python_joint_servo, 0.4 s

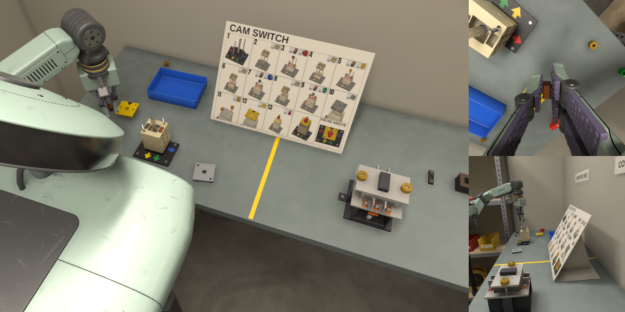R joints -99 106 64 120 66 102 113, 539 216 163, 4 4 -100, -63 77 0, 10. Torso joints 580. Base. Camera -18 -299 885, 57 17 -80, 32 -95 2
arm.servo_j([-1.721, 1.853, 1.125, 2.093, 1.150, 1.773, 1.978])
arm.gripper.move(0.010)
torso.move(0.580)
base.move(0.000, 0.000, 0.000)

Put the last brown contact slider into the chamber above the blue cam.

arm.servo_j([-1.580, 1.855, 1.024, 2.145, 1.060, 1.802, 2.405])
arm.gripper.move(0.009)
